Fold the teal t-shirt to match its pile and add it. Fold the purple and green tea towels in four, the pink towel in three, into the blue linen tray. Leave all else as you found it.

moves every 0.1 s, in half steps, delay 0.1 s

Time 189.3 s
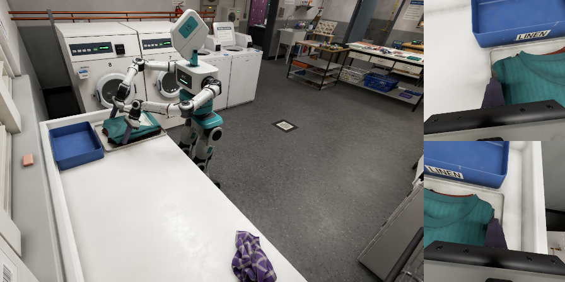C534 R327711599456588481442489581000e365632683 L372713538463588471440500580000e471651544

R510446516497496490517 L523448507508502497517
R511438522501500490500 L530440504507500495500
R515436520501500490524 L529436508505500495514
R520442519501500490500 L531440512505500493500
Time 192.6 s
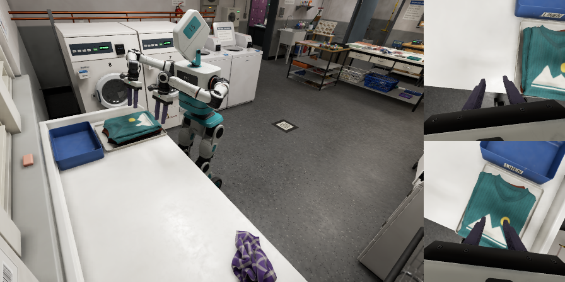C534 R378673584490598482420503559050e362613670 L434674542485598485422498562050e511632541

B500500570
L502500500 B500500574
R502500498 B500500577
B500500580
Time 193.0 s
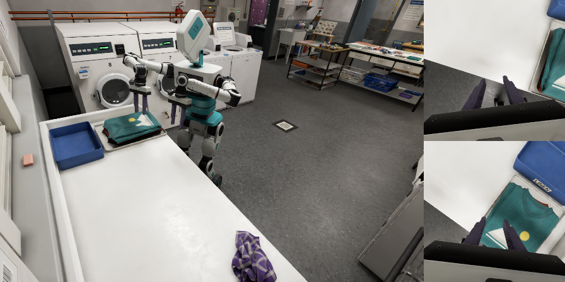C534 R399673563494598480409503541050e363613644 L462674533489598482410498544050e537632549

B500500582
B500500583
B500500583
B500500584
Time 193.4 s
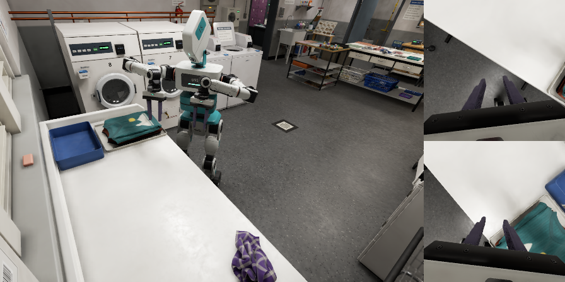C534 R427674544499598480401503517050e373613614 L495674532493598480402498520050e564632566

B500500584
B500500583
B500500581
B500500579
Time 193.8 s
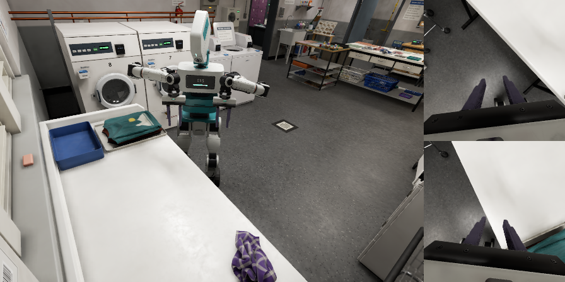C534 R459674533504598480400503491050e389613587 L529674538499598479400498495050e587632589

B500500577
B500500574
B500500570
B500500566
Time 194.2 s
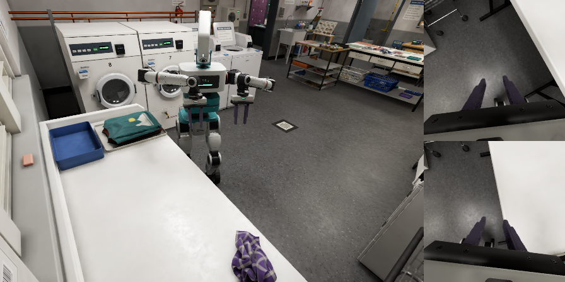C534 R487673531508598481404503471050e410613567 L554674550503598479403497475050e602632615

R498500500 B500500561
B500500556
B500500551
B500500545
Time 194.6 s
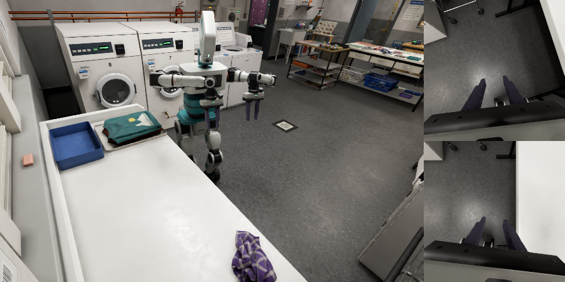C534 R514674534512598483412503452050e430613555 L576674566507598480411497455050e609632637

L498500498 B500500539
R498500500 B500500533
B500500526
B500500519
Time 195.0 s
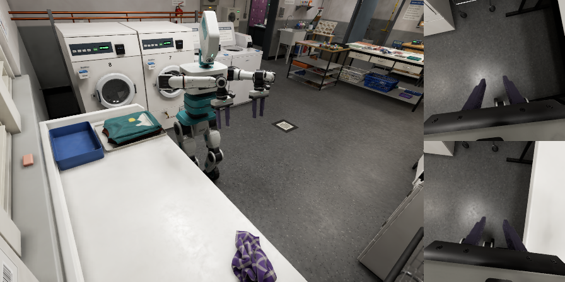C534 R529674538514598485418503442050e443613549 L586674577509598481416498445050e611632652

B500500513
R498500500 L498500498
B503500501
B508500500
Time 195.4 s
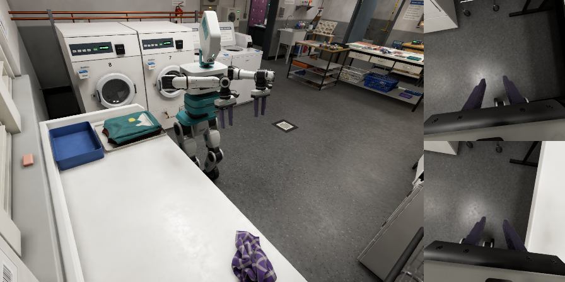C534 R533673540514598485420503440050e448613547 L589674580510598481418498443050e612632658

R500500498 B516500500
B523500500
B530500500
B536500500
